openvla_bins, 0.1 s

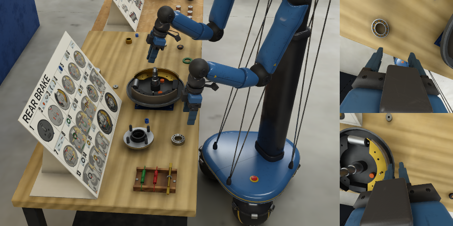R -87 -250 1984, -31 79 52, -28 -60 75, 17. L 76 10 1732, -14 79 60, -17 -62 77, 73. Base. Camera 2038, -1 -78 -63

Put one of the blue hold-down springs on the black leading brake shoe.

127 126 147 131 132 119 46 112 123 131 128 152 148 88 128 128 128
